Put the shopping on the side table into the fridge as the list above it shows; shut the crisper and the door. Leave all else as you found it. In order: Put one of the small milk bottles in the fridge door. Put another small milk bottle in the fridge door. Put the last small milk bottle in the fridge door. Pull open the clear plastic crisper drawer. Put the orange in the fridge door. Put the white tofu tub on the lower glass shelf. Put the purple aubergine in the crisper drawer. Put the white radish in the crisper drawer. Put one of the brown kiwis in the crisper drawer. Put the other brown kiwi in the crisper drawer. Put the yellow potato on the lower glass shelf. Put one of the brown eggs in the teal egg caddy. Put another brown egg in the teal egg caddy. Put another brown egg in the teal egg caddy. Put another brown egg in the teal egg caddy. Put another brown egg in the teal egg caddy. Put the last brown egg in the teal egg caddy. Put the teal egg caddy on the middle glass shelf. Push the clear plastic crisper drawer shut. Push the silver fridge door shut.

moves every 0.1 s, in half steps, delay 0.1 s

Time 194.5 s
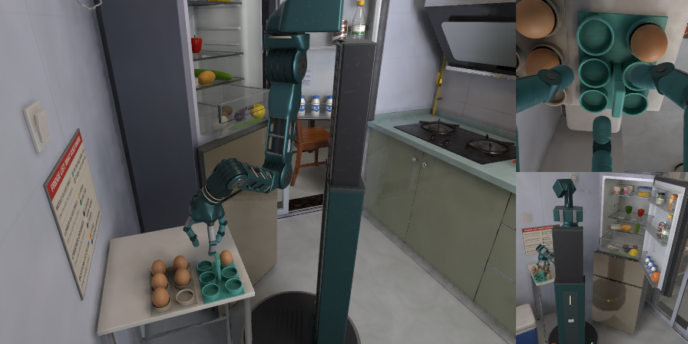C525 R458650444495600497598504482055t500464653i531518652m469518653e512618496

R429528460505506506500
R443528469504504504500
R458522479503502503500
R479512490
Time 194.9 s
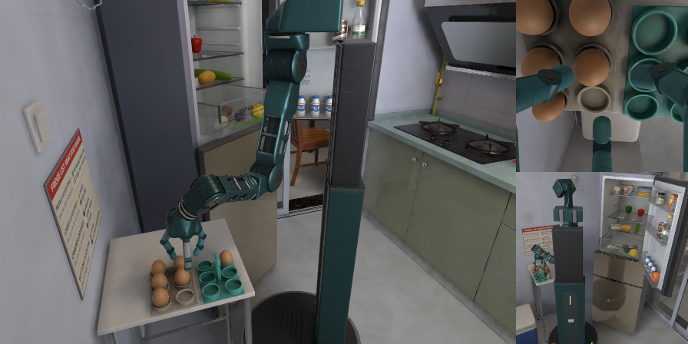C525 R443655436492600502598508479056t500464653i531518652m469518653e503614484

hold
hold
hold
R497522500
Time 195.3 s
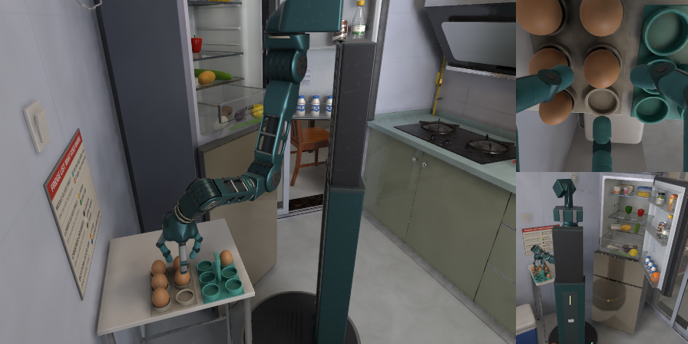C525 R442656435492600502597508479056t500464653i531518652m469518653e501613483

R496544501
R496548501
R497540500t500503500i498499500m503498500
R499532501t500505500i496498500m505497500
